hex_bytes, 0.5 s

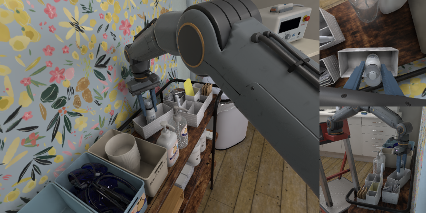R -115 472 651, 0 100 0, -87 0 -49, 45. Camera 1297, -8 57 82, 99 14 0

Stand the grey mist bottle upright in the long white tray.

8067F9883800800800780
